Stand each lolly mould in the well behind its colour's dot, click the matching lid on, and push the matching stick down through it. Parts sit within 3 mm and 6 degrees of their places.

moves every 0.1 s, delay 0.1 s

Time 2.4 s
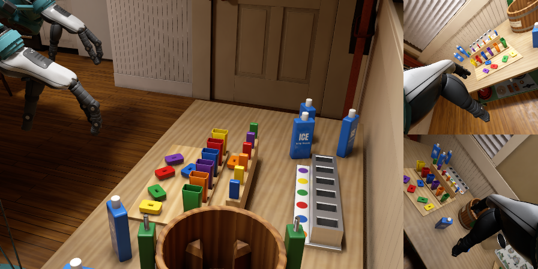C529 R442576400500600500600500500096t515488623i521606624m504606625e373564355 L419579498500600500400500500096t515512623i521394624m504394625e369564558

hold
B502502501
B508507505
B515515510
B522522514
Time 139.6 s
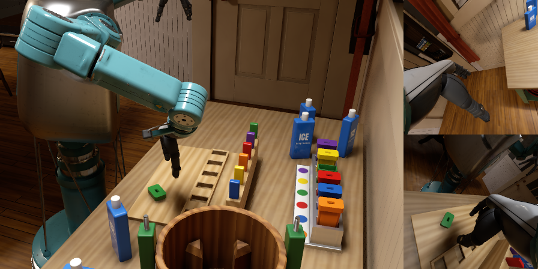C529 R482628449501600500464500593040t515509624i515584625m506544574e433546427 L475579619500600500405500470096t515512623i521394624m504394625e439560678

R483524504500488501500
R492520502500494500500
R497513501
R499507501
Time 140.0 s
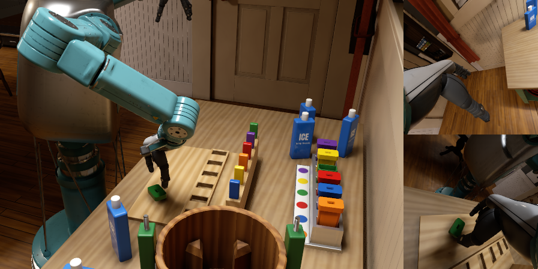C529 R475637451500600500448500585040t515509624i515584625m506544574e435548426 L475579619500600500405500470096t515512623i521394624m504394625e439560678

R500503500
hold
hold
hold
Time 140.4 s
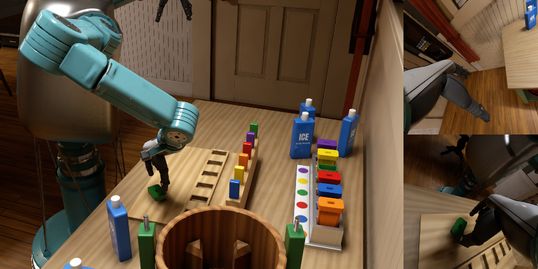C529 R474639451500600500448500585040t515509624i515584625m506544574e435549426 L475579619500600500405500470096t515512623i521394624m504394625e439560678

R500500500
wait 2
R498511501
R497521501
R498523501
R499519501
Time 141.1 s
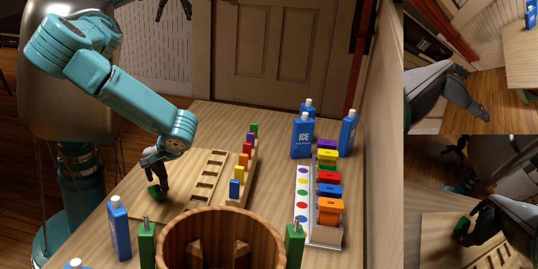C529 R474645451500600500448500585040t515509624i515584625m506544574e437550425 L475579619500600500405500470096t515512623i521394624m504394625e439560678

R500511500
hold
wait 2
Rt500505500i500494500
hold
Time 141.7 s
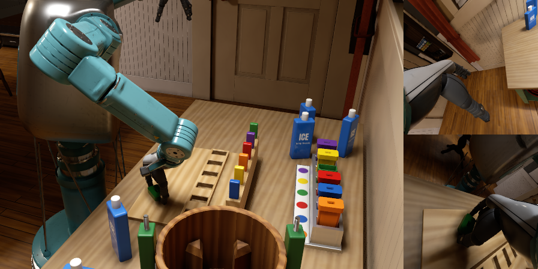C529 R473649451500600500448500585040t515509624i515584625m506544574e440552425 L475579619500600500405500470096t515512623i521394624m504394625e439560678

hold
Rt500504500i500495500
Ri500495500
Rt500503500
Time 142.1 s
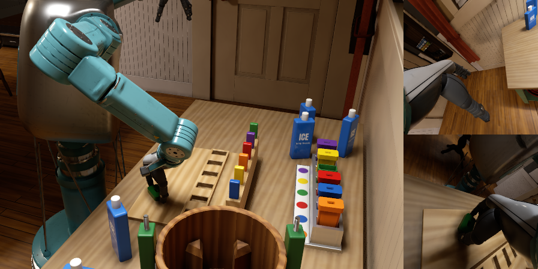C529 R474649451500600500448500585031t515514624i515577625m506544574e440552425 L475579619500600500405500470096t515512623i521394624m504394625e439560678

Rt500503500
Rt501513498i501488498m500500497
Rt502522496i502480496
Rt502523495i503478494m500500497
R501494500t502524495i503476494m500500497
R503482500500501500500m500500497
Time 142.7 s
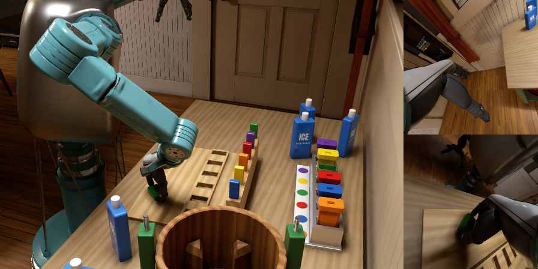C529 R474649451500600500448500585028t515517624i515575625m506544571e440552425 L475579619500600500405500470096t515512623i521394624m504394625e439560678

R509473501500506500500m500500497
R519469501500513501500t502525495m500500497
R526471500500517501500
R529476500500518500500m500500497
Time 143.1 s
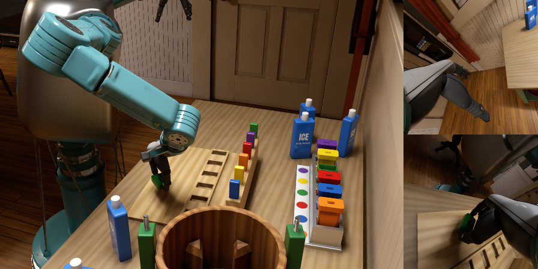C529 R478639451500600500456500590028t515516624i516574625m506544568e436549426 L474579620500600500405500470096t515512623i521394624m504394625e439560678

R529480500500518500500
R529482500500519500500m500500497
R528483500500519499500
R528484500500518499500
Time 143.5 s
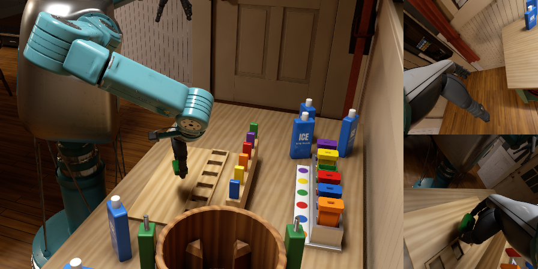C529 R490629452499600500482500598027t515517624i516574625m506544565e437549426 L475579619500600500405500470096t515512623i521394624m504394625e439560678

R529485500500518500500m500501499
R529487500500519500500
R528487500500519499500
R528487500500518499500
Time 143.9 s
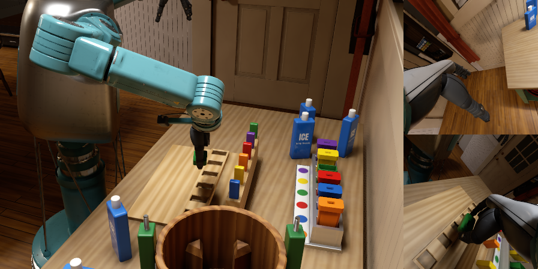C529 R503623452499600500510501600028t515517624i516574625m506545563e439549426 L475579619500600500405500470096t515512623i521394624m504394625e439560678

R528488500500518500500
R529488500500518500500
R529489500500518499500
R528489500500519499500
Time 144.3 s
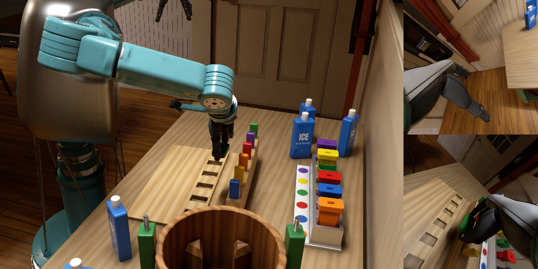C529 R515618452499600500536501593028t515517624i516574625m506545563e442550426 L475579619500600500405500470096t515512623i521394624m504394625e439560678

R528490500500519499500
R529490501500518499500
R529491500500518500500e512499502
R528492500500519500500e513497503
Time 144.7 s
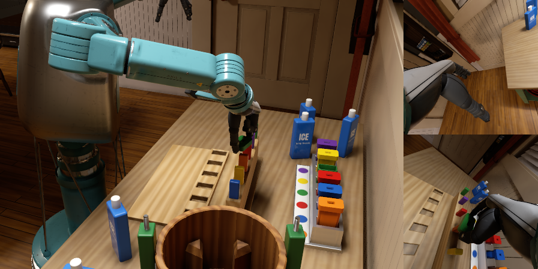C529 R527613452500600500560500580028t515517624i516574625m506545563e446550426 L474579619500600500405500470096t515512623i521394624m504394625e439560678

R528493500500519499500
R529493500500518499500
R529493501500518499500
R528494501500519500500
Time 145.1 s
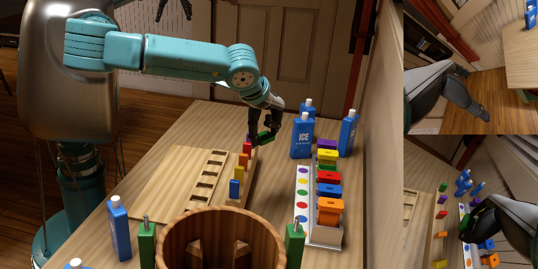C529 R540610452500600500580500560028t515517624i516574625m506545563e452550427 L474579620500600500405500470096t515512623i521394624m504394625e439560678

R528495501500518500500
R529496501499518499500
R527498501499517499500e518520503
R521499500500514500500e517515504
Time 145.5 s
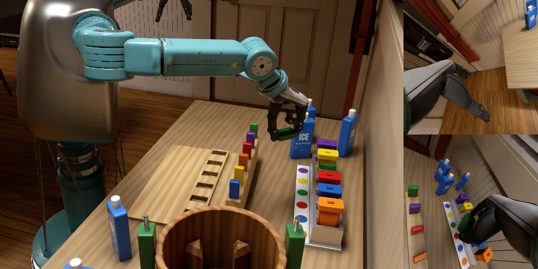C529 R552608452500600499593501537028t515517624i516574625m506545563e460556429 L475579619500600500405500470096t515512623i521394624m504394625e439560678

R516499497500512500500e511497505
R517499498500512499500
R523500501500514499500
R527503502500516499500
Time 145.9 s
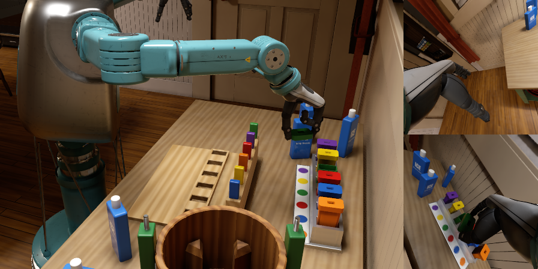C529 R560607451499600500598501518028t515517624i516574625m506545563e466555431 L475579619500600500405500470096t515512623i521394624m504394625e438560678

R529506502500517499500
R529509501500518499500
R528515500500518500500
R525520500500516500500
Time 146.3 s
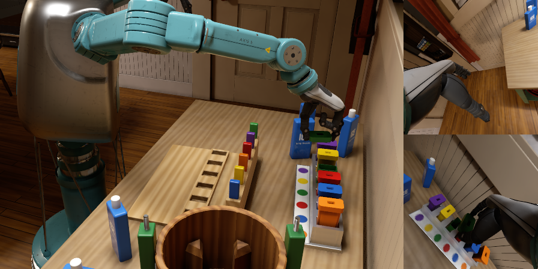C529 R572610452500600500600500493028t515517624i516574625m506545563e478544442 L474579619500600500405500470096t515512623i521394624m504394625e438560678

R516520500500511499500
R507516499
R502510498
R501506499499501500500
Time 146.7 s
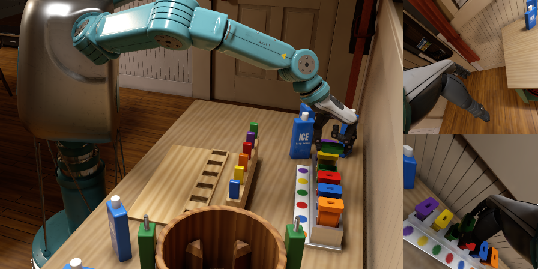C529 R579618452500600500597500476028t515517624i516574625m506545563e488544450 L475579620500600500405500470096t515512623i521394624m504394625e438560678

hold
hold
hold
hold
hold
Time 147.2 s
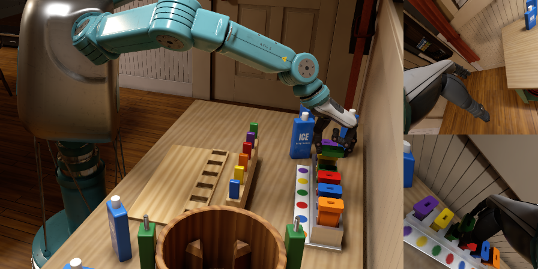C529 R579620452500600499597500476028t515517624i516574625m506545563e488545451 L475579619500600500405500470096t515512623i521394624m504394625e438560678

R498511500
R496520499500500499500t503524495
R497521499
R499516500
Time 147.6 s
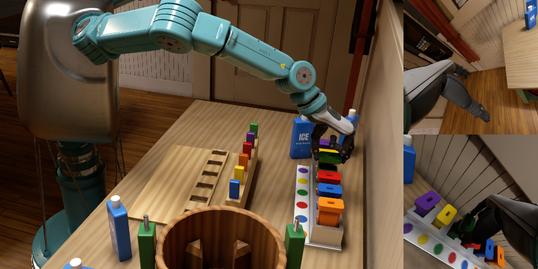C529 R578625452500600499597499475028t516517624i516574625m506545563e489546451 L475579619500600500405500470096t515512623i521394624m504394625e438560678

R499512500
R500509500
R500509500
R500510500
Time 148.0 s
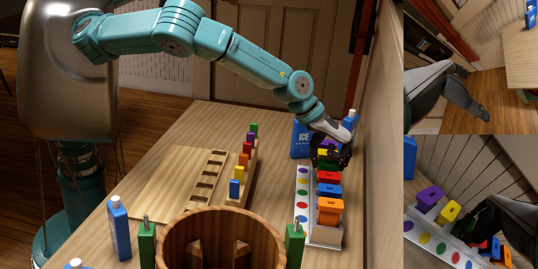C529 R578629452501600499597499476028t516517624i516574625m506545563e490548451 L474579620500600500405500470096t515512623i521394624m504394625e438560678

R500510499
hold
hold
R499501499
R500494499
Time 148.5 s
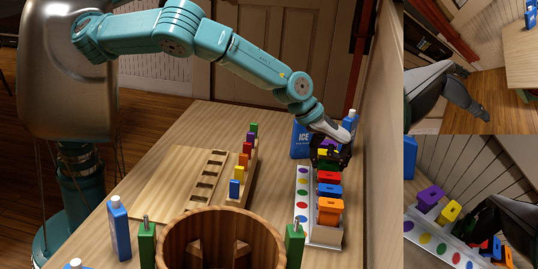C529 R578630452501600499597499476028t516516624i516574625m506545563e491548452 L474579620500600500405500470096t515512623i521394624m504394625e438560678

R500488499
R500483500
R499489500
hold
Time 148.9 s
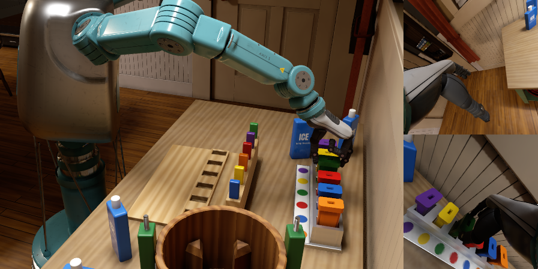C529 R578625452500600499597499476028t516516624i516574625m506545563e489546451 L474579620500600500405500470096t515512623i521394624m504394625e438560678

hold
hold
R500506500
R500513500
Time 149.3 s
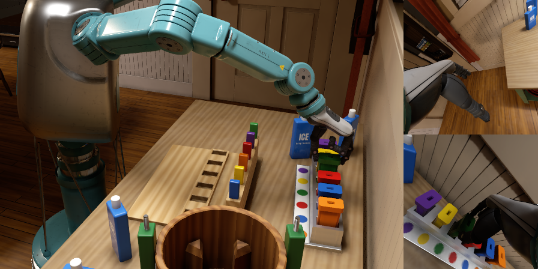C529 R578625452500600499597499476028t516516624i516574625m506545563e489546450 L475579619500600500405500470096t515512623i521394624m504394625e438560678

R501514500
R501510500
R500505501
hold
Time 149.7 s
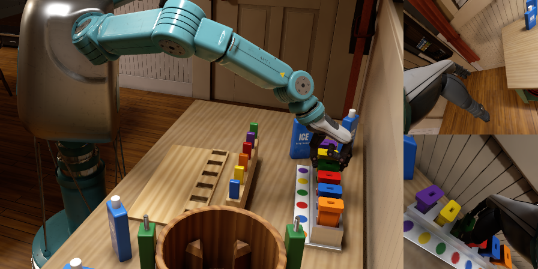C529 R578629452501600499597499476028t516516624i516574625m506545563e490548451 L475579619500600500405500470096t515512623i521394624m504394625e438560678

hold
Rt501519496i501482496
R499500500t500506499i500494499
Rt500499500i500501500
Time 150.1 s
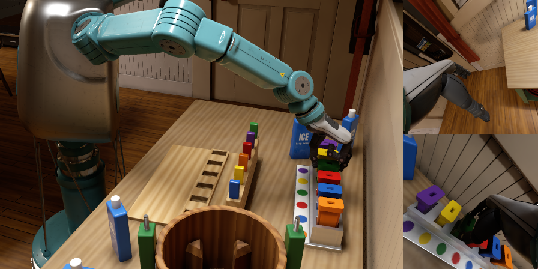C529 R578629452501600499597499476028t516516624i515574625m506545563e490548451 L474579620500600500405500470096t515512623i521394624m504394625e438560678

R500499499t500499500i501501500
R500490500t500498500i501501500
R499479500t500498500i500502500
R491469500t500495500i500506500m500500502e486482493
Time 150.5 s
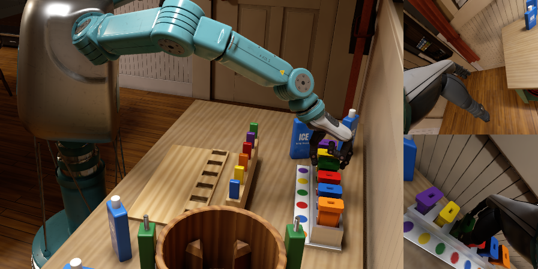C529 R578627452501600499597499476032t516514624i516577625m506545563e490547451 L475579619500600500405500470096t515512623i521394624m504394625e438560678

R482463499t500495500i500507500m500499506
R471464499t499496500m500498507
R461470499500501501500i499503500m500499507
R455477500t499500500m500500506e457487477
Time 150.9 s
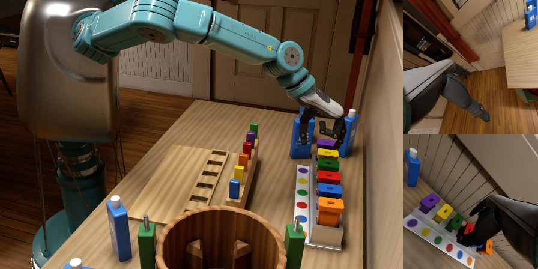C529 R569612452501600499597499475039t516509624i516583625m506543569e480539445 L475579620500600500405500470096t515512623i521394624m504394625e438560678

R453482500e456488481
R451487500e456486486
R450491499m500500501e457481493
R449499499e459479498
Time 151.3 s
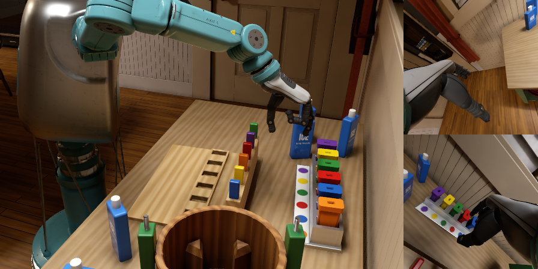C529 R549605452501600499597499475040t515509624i515584625m506544574e461534437 L475579619500600500405500470096t515512623i521394624m504394625e439560678

R450507499501501501500e462482501
R459516500
R470522500
R483521500
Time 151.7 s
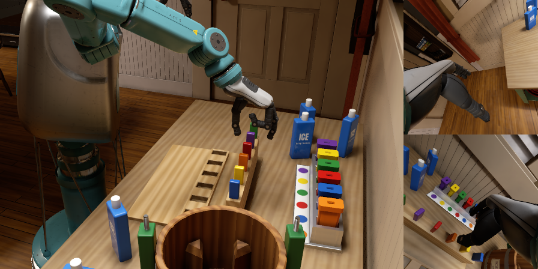C529 R530608452501600500597499474040t515509624i515584625m506543574e445527436 L474579620500600500405500470096t515512623i521394624m504394625e438560678

R493515500
R499509500500500501500
R500505500
hold
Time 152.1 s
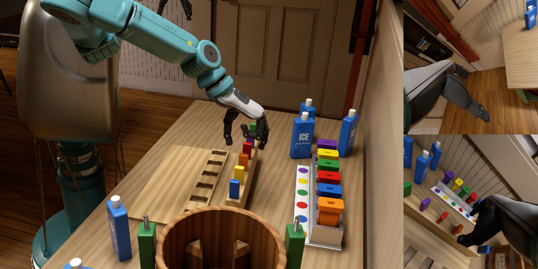C529 R527614451500600500597500474040t515509624i515584625m506543574e444529435 L475579619500600500405500470096t515512623i521394624m504394625e438560678

R500501500
hold
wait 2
R500512500500499500500t500505500i500494500
R500524500500498500500t500511500i500488500
